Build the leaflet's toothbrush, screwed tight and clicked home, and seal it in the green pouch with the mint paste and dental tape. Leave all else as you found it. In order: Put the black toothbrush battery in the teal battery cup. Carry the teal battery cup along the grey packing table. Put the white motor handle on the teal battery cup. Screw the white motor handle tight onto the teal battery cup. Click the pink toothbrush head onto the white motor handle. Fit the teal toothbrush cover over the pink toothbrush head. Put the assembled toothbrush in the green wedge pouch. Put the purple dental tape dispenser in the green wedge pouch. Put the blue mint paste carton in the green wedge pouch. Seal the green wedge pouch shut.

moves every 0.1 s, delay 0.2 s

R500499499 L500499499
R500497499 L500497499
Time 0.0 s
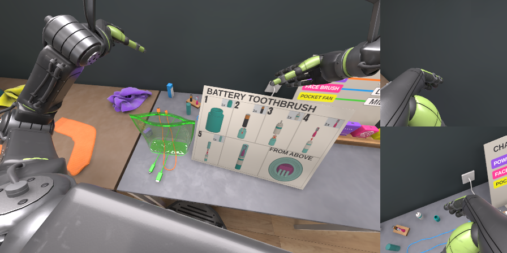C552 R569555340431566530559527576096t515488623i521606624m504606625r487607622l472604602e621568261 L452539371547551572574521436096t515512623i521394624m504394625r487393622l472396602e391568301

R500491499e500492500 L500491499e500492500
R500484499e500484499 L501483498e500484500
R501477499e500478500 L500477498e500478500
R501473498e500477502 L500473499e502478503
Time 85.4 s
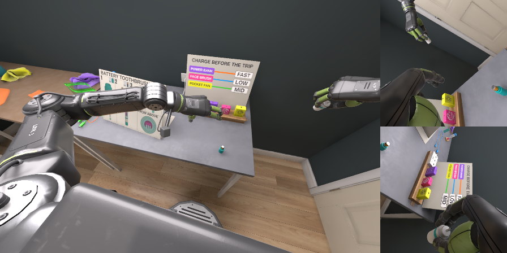C552 R622578335526586543414500551017t515530624i524561626m506562625r490543556l478542551e633541230 L516596334530588536405529509096t515512623i524394624m506394625r490460566l479461559e403565313

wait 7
R486506498498489500500 L500499486494498501500t500489501i500508501m500506500
R473514496495479499500 L502498472487496502500t500483501i500517501m500512500
R468517496494476497500 L511498465484496501500m500513500
R468516497495477495500 L520501468484495500500t500487500i500513500m500512500
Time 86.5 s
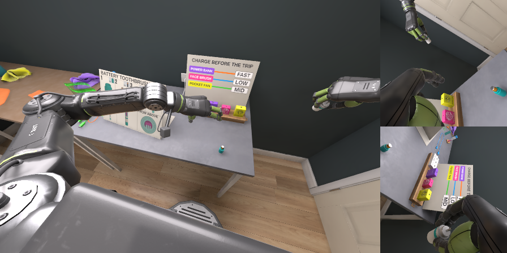C552 R619579335523587544411500546017t515530624i524561626m506562625r490543556l478542551e633541231 L516596332529590533404529507096t515510623i524396624m506395625r490460566l479461559e403565313

R469516497496478493500 L527513489487495499500t500493500m500512500
R469516496496478491500e494496522 L529526512490495498500t500493500i500506500m500511500
R469516496497480489500e494495519 L524536523489495498500t500493500m500501500
R469515496498481488500e493495520 L517540525485495499500t500498500m500503500
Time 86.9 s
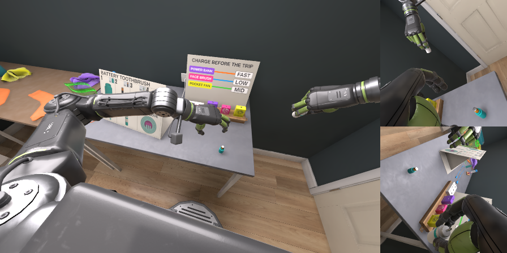C552 R605587333513589543401509512017t515530624i524561626m506562625r490543556l478542551e631542239 L524598321527595514404528494064t515492624i524414625m506411625r490460566l479461559e412569318

R469515496498480489500 L511538524480496501500t500495500i500503500m500503500
R469515496498479490500 L508534522476497503500t500501500i500501500m500503500
R469516496498478490500 L507530520474498503500
R469516496498477491500 L507528518473499503500
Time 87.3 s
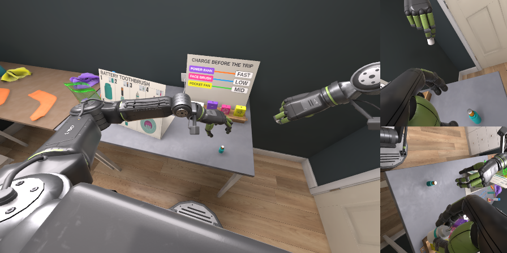C552 R592594332515588544405526480017t515530624i524561626m506562625r490543556l478542551e628540248 L533615330526596493405525481055t515487624i524418625m506417625r490460566l479461559e422577320

R469516496498477492500 L506525516473501502500
R469516496497476492500e484498528 L505523515473502501500
R472514496495477494500 L504521512476502500500
R476511498493479497500 L504518509478502500500
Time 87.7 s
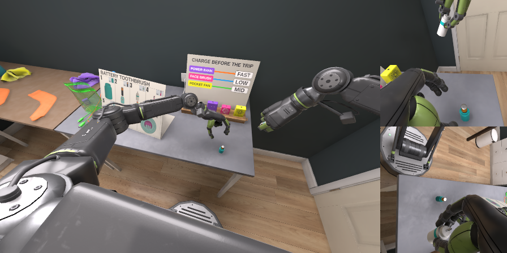C552 R579602331511588546422537449017t515530624i524561626m506562625r490543556l478542551e624540258 L537628337522586454404510473054t515488624i524419625m506418625r490460566l479461559e435584320

R476512498492479498500 L504518504483502500500
R474513498490477497500 L505519496491501500500
R472514498488475497500e466506536 L503517493
R470514498487475496500 L500508495
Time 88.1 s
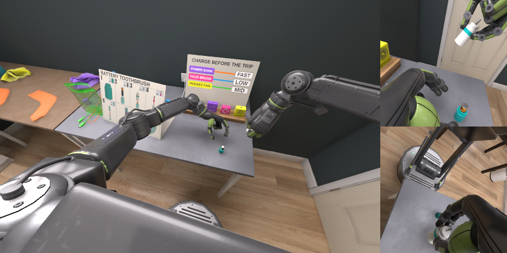C552 R567609330502592540447535422017t515530624i524561626m506562625r490543556l478542551e615541270 L539636339519566427403501475055t515488624i524419625m506418625r490460566l479461559e453589319

R470515498487475496500
R471515499487475495500
R471515499487476494500
R471515499488476494500e446514525
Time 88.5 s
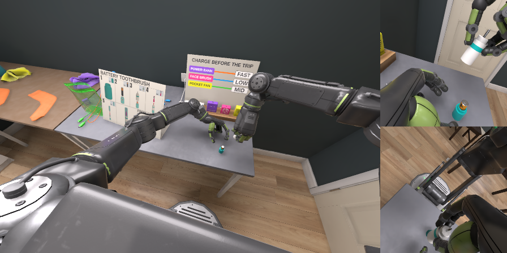C552 R555616328495598520483519403017t515530624i524561626m506562625r490543556l478542551e599545286 L540640338519564426403500475055t515488624i524419625m506418625r490460566l479461559e456591317

R476512498491481495500e453510519
R487505498496491497500e476506507
hold
hold
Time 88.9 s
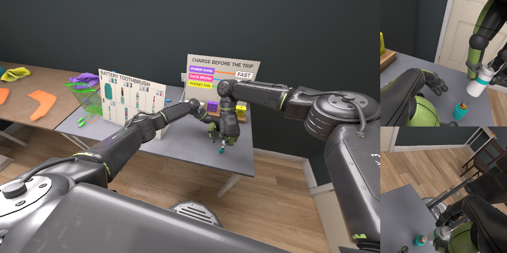C552 R543622327499600501518501402017t515530624i524560626m506562625r490543556l478542551e578551296 L540640338519564426403500475055t515488624i524419625m506418625r490460566l479461559e456591317

R502500498500500500500
hold
Rt503519494
hold
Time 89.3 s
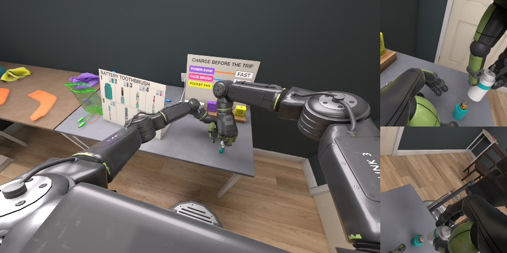C552 R542623327500600500520500402017t515530624i524560626m506562625r490543556l478542551e577551296 L540640338519565426403500475055t515488624i524419625m506418625r490460566l479461559e456591317

R500498499
hold
hold
hold
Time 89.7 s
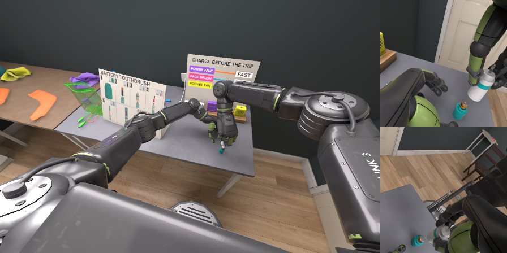C552 R542623327500600500520500402017t515530624i524561626m506562625r490543556l478542551e577551296 L540640338519564426403500475055t515488624i524419625m506418625r490460566l479461559e456591317

R499505497 L502504491t500495500i500505500m500505500
R499511495 L503510483499500500500
R499512494 L503513481i500505500m500505500
R499510495 L504512483t500496500i500505500m500505500
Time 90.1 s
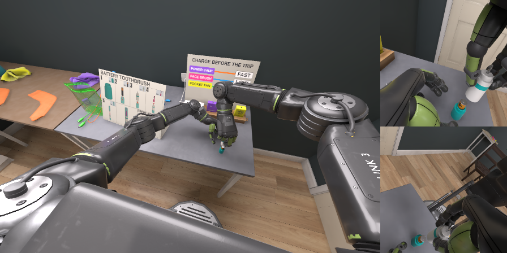C552 R542623327500600500520500402017t515530624i524561626m506562625r490543556l478542551e577552296 L541641336519565426403500475053t515487624i524419625m506419625r490460566l479461559e456592317

R500506496 L504510484t500496500i500504500m500505500
L503509486i500504500m500505500
L502505492t500496500i500504500m500505500
Li500504500m500505500
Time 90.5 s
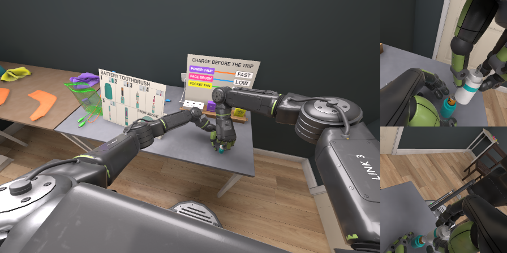C552 R542628325500600500520500402017t515530624i524561626m506562625r490543556l478542551e577555296 L542647328519564425403500475039t515481624i524427625m506426625r490460566l479461559e454596314

L500499498t500496500i500504500m500505500
Lt500496500i500504500m500505500
Lt500496500i500504500m500505500
Lt499496500i500504500m500505500
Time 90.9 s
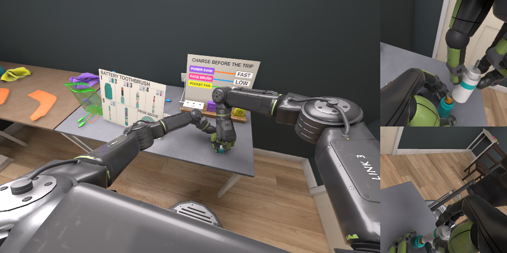C552 R542628325500600500520500402017t515530624i524561626m506562625r490543556l478542551e577555296 L543649327519564425403500475030t515477624i524431625m506432625r490460566l479461559e454597313

Lt499496500i500504500m500505500
Lt500496500i500504500m500505500
Lt500501500i500504500m500500499
Li500504500m500499499
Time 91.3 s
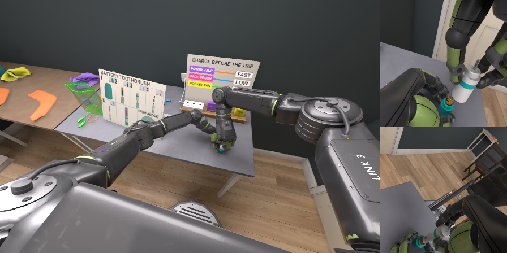C552 R542628325500600500520500402017t515530624i524561626m506562625r490543556l478542551e577555296 L543649327519564425403500475022t515474624i524436625m506437626r490460566l479461559e454597313

Li500504500
Li500502500
Lt501491498i499502499m500503499
R501499499 Lt501486497i499503498m500505498r500500497l500500497
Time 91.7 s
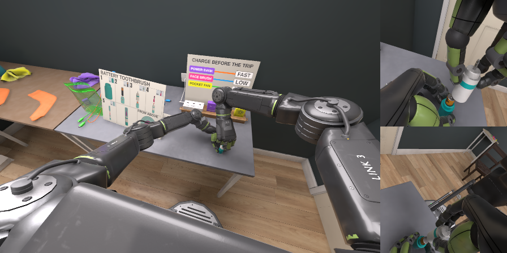C552 R542628325500600500520500402017t515530624i524561626m506562625r490543556l478542551e577555296 L543649327519564425403500475022t515475625i524440625m506436625r490460566l479461559e454597313

Lt501489498i499503499m500504499l501500497
Lt501490498i499505499m500504499
Lt501489497i499506498m499505498r500500497l501499497
Lt501488497i499507498m499506498
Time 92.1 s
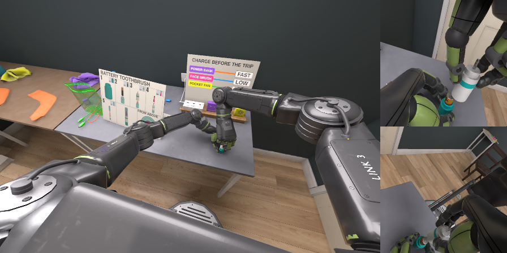C552 R542628325500600500520500402017t515530624i524561626m506562625r490543556l478542551e577555296 L543649327519564425403500475019t515472624i524439625m507437625r491460563l479461557e454597313

R501501501 Lt501487497i499508498m499507498r500500497
R503504505 Lt501486497i499508498r499500497l500500498
R503507506499500499500 Ll500500498
R501509504 Lt501485496m500507497r500499497l500500498
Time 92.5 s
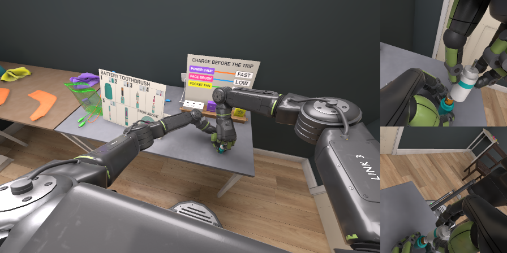C552 R542629326500600500520500402017t515530624i524561626m506562625r490543556l478542551e577555296 L543649327519564425403500475018t515472624i524440625m506438625r491460561l479460554e454597313

R500508501 Lr500499498l500499498
Lt501484495i498508497
Lr499499499
Ll500499499
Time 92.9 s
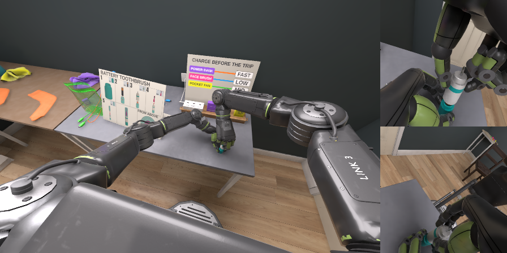C552 R543633328501600499520499402017t515530624i524561626m506562625r490543556l478542551e574558297 L543649327519564425403500475018t515472624i524440625m506438625r490459557l479459552e454597313

Lt501483495m500508497r500498499
R500500499
R499502499 Li499509497
R499504499 Lt501482495
R500505499
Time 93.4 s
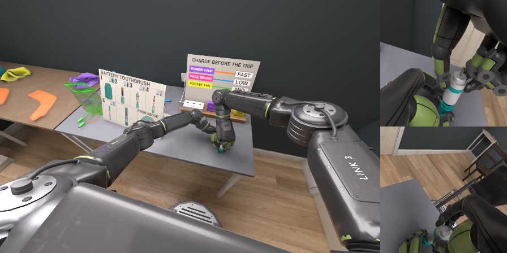C552 R543633328501600499520499402017t515530624i524561626m506562625r490543556l478542551e574558297 L543649327519564425403500475018t515472624i523440625m506438625r490457556l478458551e454597313

R500505498
R500504498e496501501
R500503499
hold
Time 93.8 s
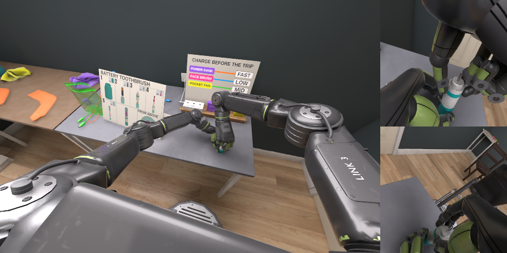C552 R543636328501600499520499402017t515530624i524561626m506562625r490543556l478542551e573560297 L543649327519564425403500475018t515472624i524440625m506438625r490457556l478458550e454597313

hold
hold
Re501510499
Re503516497 Le501497502
Re503518496
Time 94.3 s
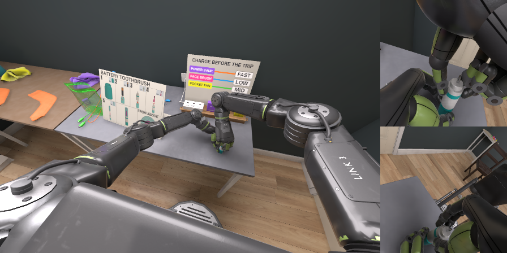C552 R543636328501600499520499402017t515530624i524560626m506562625r490543556l478542551e573560297 L543649327519564425403500475018t515472624i524440625m506438625r490457556l478458550e454597313

Re502519495 L500499499
Re501520495
Re500517496
hold
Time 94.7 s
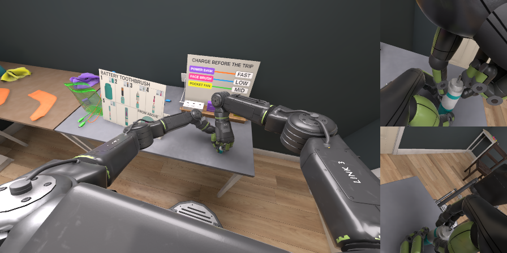C552 R543636328501600499520499402017t515530624i524560626m506562625r490543556l478542551e574567295 L543649327519564425403500475018t515472624i524440625m506438625r490457556l478458550e454597314

hold
hold
R501500499501508500500e502499500
R501500499500518500500
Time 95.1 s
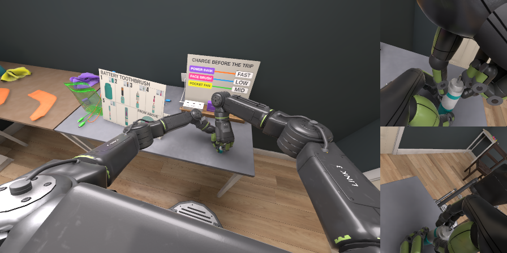C552 R543636328501600499520499402017t515530624i524560626m506562625r490543556l478542551e575571294 L543648327519564425403500475018t515472624i524440625m506438625r490457556l478458550e454597314

R501500499500526500500e509501497
R500500498500531500500
R500500499500533500500
R500500499500533501500
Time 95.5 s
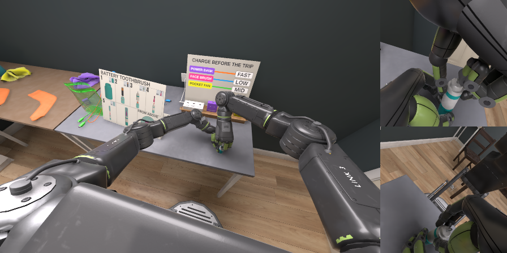C552 R543636328501600499496499400017t515530624i524560625m506563625r490543556l478542551e578571294 L543649327519564425403500475017t515472624i524440625m506438625r490457556l478458550e454597314

R500499499501533501500e525505488 Lt502482495m499509496
R500499499501534500500
R500499499500534500500
R500499499500533501500
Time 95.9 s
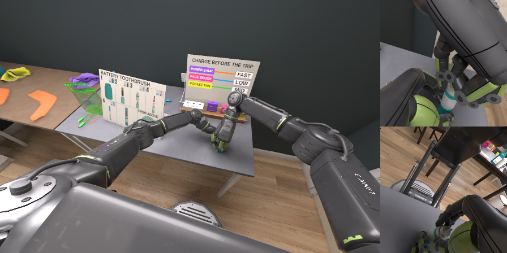C552 R543636328500600499449499414017t515530624i524560625m506563625r490543556l478542551e587573289 L543649327519564425403500475017t515472624i524440625m506438625r490457556l478458550e454597314

R500499499500533501500
R500499499500533501500
R499499499501533500500
R499499499501533500500
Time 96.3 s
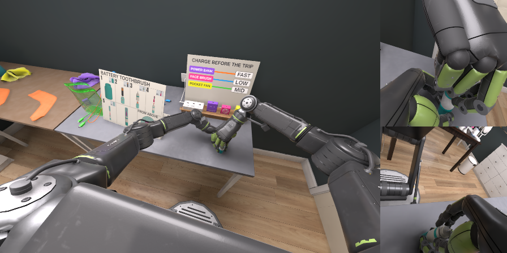C552 R543637328500600499417499445017t515530624i524560625m506563625r490543556l478542551e599576281 L543649327519564425403500475017t515472624i524440625m506438625r490457556l478458550e454597314

R499499499500533501500
R499499500500533501500e519497482
R499499500500533500500
R499499500500533500500
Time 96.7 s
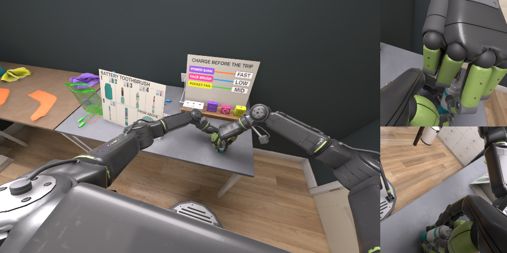C552 R542637328500600499400500492017t515530624i524560625m506563625r490543556l478542551e609578272 L543649328519564425403500475017t515472624i524440625m506438625r490457556l478458550e454597314

R499499499500533501500
R499500499500533501500
R499500499500533500500
R499499499500533500500
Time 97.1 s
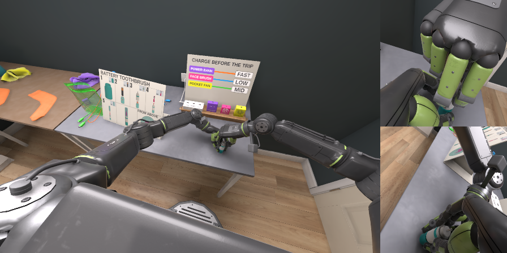C552 R542636328499600500412499547017t515530624i524560625m506563625r490543556l478542551e615575265 L543648328519564425403500475017t515472624i524440625m506438625r490457556l478458550e454597314

R499499500500533500500
R499499501500532500500
R499499501500527500500t504518494m500491496
R499499501501521500500
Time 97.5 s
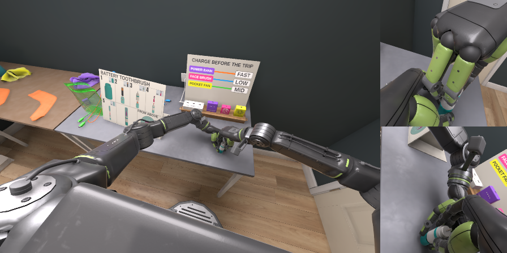C552 R542637328499600500445499583017t515530624i524560625m506563625r490543556l478542551e616579262 L543649328519564425403500475017t515472624i524440625m506438625r490457556l478458550e454597314

R499499500501511500500
hold
R500499500500501500500
hold
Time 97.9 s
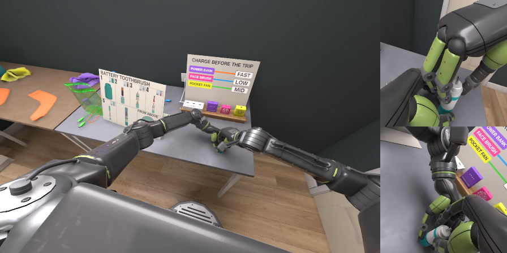C552 R542637328499600501473499596017t515529624i524560625m506562625r490543556l478542551e613585262 L543648328519564425403500475017t515472624i524440625m506438625r490457556l478458550e454597314

hold
R499499499t502514496i499492497m500493497
R499499499500499499500t501505499i500497499m500498499
Rt500499500i500501500m500501500 Li498510496
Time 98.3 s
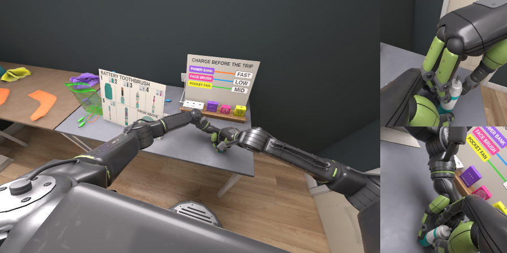C552 R542637329499600501474499596017t516529624i524560625m506562625r490543556l478542551e613585262 L543648328519564425403500475017t515472624i524440625m506438625r490457556l478458550e454597314

R499499500500500500500t500497500i499503500m500503500
Rt500495500i500505500m500505500
R500499499500499500500t500492500i500512500m500509500r500498504l501498503
R500499499500493500500t500493500i500510500m500507500r500499504l500499503
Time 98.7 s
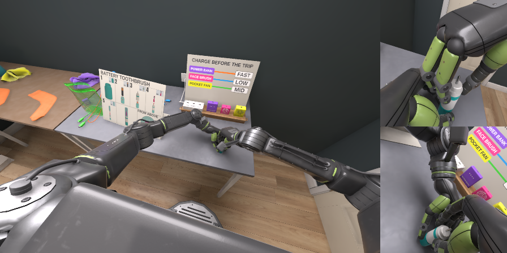C552 R542637329499600500473499596021t515527625i524562626m506564625r490543556l478542551e613585262 L543649328519564425403500475017t515472624i524441625m506438625r490457556l478458550e454597314

R499499498500485500500t500497500i499506500r500498507l500499504
R499499498500476500500t500501500l500499502
R500499498500470500500r500500504l501498504
R500499499501468500500r500500502e506479505
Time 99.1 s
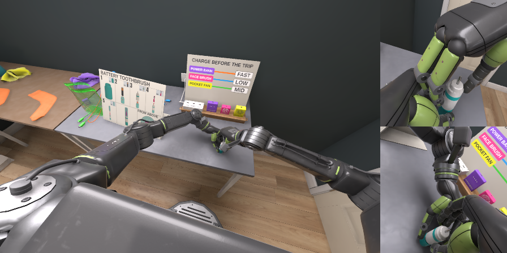C552 R542637328499600500462500593037t515520625i524573625m506572625r490541560l478541554e614583262 L543649327519564425403500475017t515472624i524441625m506438625r490457556l478458550e454597314

R500499499501470500500r500500502l501499503
R499498499500475500500r500500502l500500502
R498498499500482501500r500500502
R498498499500490501500l500500501
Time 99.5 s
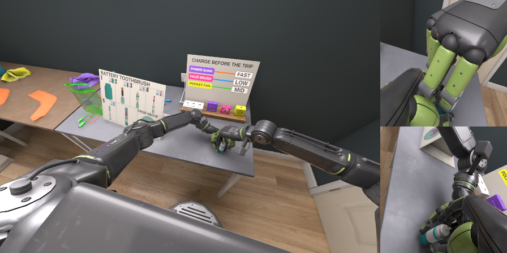C552 R542637328499600500425499566035t516522625i523572625m506571625r490541564l479539558e617575264 L542649328519564425403500475017t515472624i524441625m506438625r490457556l478458550e453597314

Rm501503501
hold
hold
Rt499511500i500488500m500490500
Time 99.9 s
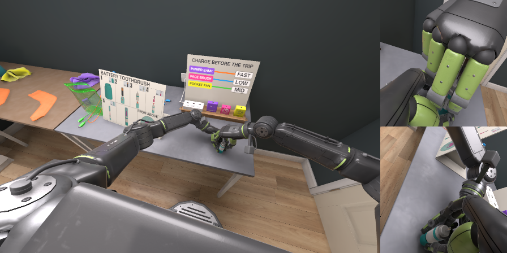C552 R542637328498600500415499552035t516522625i523572625m506570625r490541566l479539559e616574265 L542649328520564425403500475017t515472624i524441625m506439625r490457556l478458550e453597314

R499500499t500508498i500496499m500497499r500500499
Rt500504500i500496500m500496500r500499500
R500499499500500499500t500503499i500498499m500498499
Rt501514497i499491499m499492498r500500498l500501499
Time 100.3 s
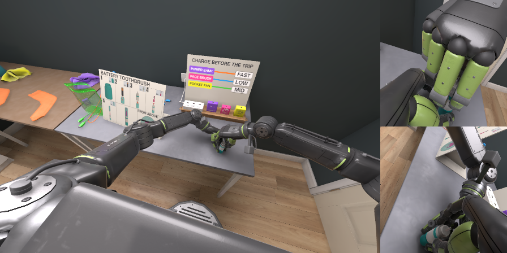C552 R542637328498600500415499552022t515529624i523566625m507566625r490541566l479539559e616574265 L543649328519564425403500475017t515472624i524441625m506439624r490457556l478458550e453597314

Rt503525491i499486496m499487495r500500497l501500497
Rt503529488i498485495m499486494
R499499499500501500500r500500497l501501497
R499499499500508500500i498485495m500486494r500500497l501501497
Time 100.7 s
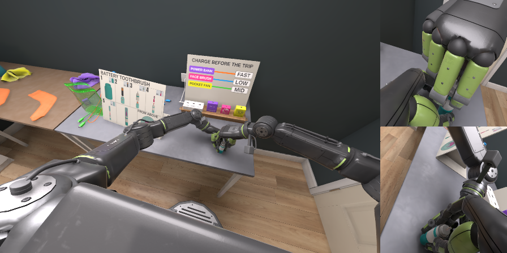C552 R542637328499600500415499552017t515531624i524563625m506563625r490540564l479539557e616574265 L543649327519564425403500475017t515472624i524441625m506439624r490457556l478458550e453597314

R499499499500517500500t503527489
R499499499500525500500r500500497l500500498
R499499499500530500500
R499500500500532500500t504525491i497488496m499487495r500501497l500500498
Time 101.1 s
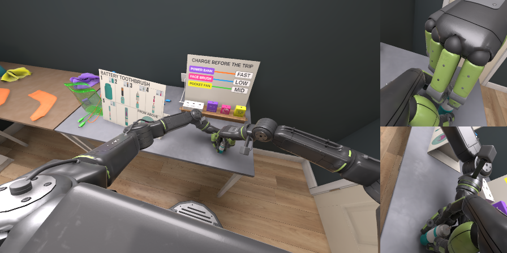C552 R542637328499600500425500566016t514531623i524562625m507564625r490540561l479540554e617574264 L543649327519564425403500475017t515472624i524441625m506439624r490457556l478458550e453597314

R499499500500533500500t504523491i497489496l500501498
R499499500500534500500t504522492m499488495r500501498
R499500501500534500500t504521492i498489496m499489495
R499500500500533500500t504521493r500501499l500501499e481517511
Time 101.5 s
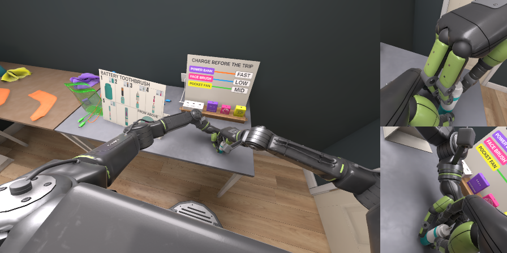C552 R542637328499600500465500594017t514531624i524562625m507564625r490541558l479540552e615581262 L543649328519564425403500475017t515472624i524441625m506439624r490457556l478458550e454597314

R499500500500533499500i498490497m499489496
R499500500500533499500
R500500500500531500500t505523492i498489497r499501499
R500500500500526500500
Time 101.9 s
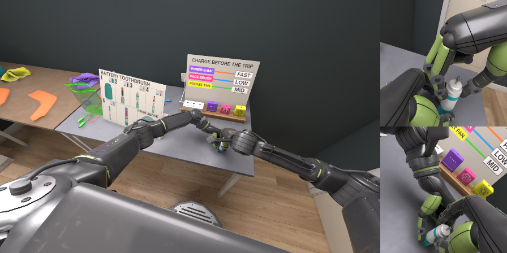C552 R542637328499600501515499599017t514531624i524562625m507563625r490541557l478542551e608589266 L543649328519564425403500475017t515472624i524441625m506439624r490457556l478458550e454597314

R500500500499520499500e483506511
R500500500499511499500
Rt504521493i498490496r500501500
R500500499
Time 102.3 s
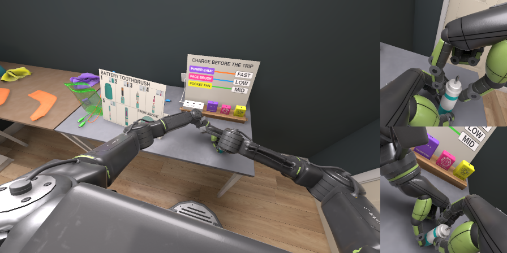C552 R542637329499600501547499588017t515531624i524562625m507563625r490542556l478542551e599594270 L543648328519564425403500475017t515472624i524441625m506438625r490457556l478458550e454597314

Rm499490496
Rt503516495i499493497m499493497
Rt501505498i500497499m500498499
Rt500499500i500501500m501501500
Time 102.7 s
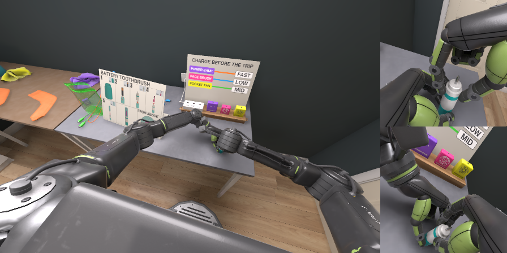C552 R542637328500600501549499587017t515530624i523562625m506563625r490543556l478542551e598594271 L543649328519564425403500475017t515472624i524441625m506438625r490457556l478458550e454597314

Rt500497500i500503500m501503500
Rt500496500i500505500m500505500
Rt500493500i500509500m500509500r500498503l500498504
R500499499500498500500t500492500m500507500r500499503l500499503
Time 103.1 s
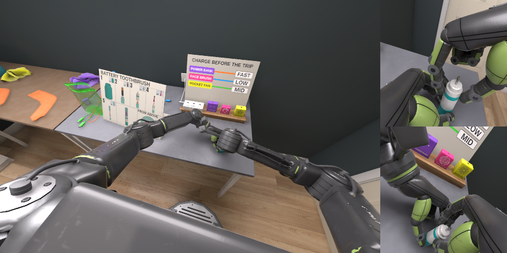C552 R542637328500600501549499587022t515527624i524564625m507565625r490543556l478542551e598594271 L543649328519564425403500475017t515472624i524441625m506439625r490457556l478458550e454597314

R499498499500489500500t500496500r500498506l501498506
R499497499501478500500i500501500r500500504l501499504
R500497499501468500500m500500501l500500503
R500497498500461500500t500501501r500500502l500500502e530479485
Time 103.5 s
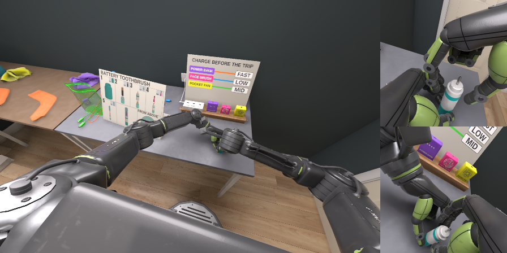C552 R542637329500600501539499592037t515520624i524572625m507572625r490541561l478540556e600594270 L543649328519564425403500475017t515472624i524441625m506439625r490457556l478458550e454597314

R499498498500459500500m500501501r500500502l500500502
R499498499500459500500r500500502
R500499498500458500500r500500502
R500499498500458501500e514472499
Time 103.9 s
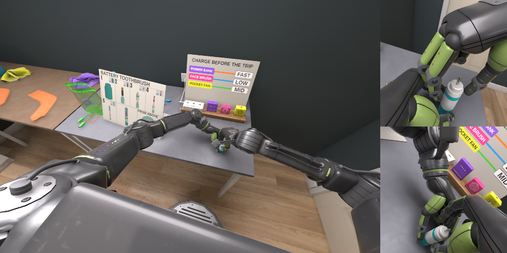C552 R542636328500600500482500598036t515521625i524572625m507572626r490541564l478539559e611586264 L543649328519564425403500475017t515472624i524441625m506439624r490457556l478458550e453597314

R500499499500461501500r500499501e508470507
R500498500500464501500
R500498500500465500500
R499498500500465500500
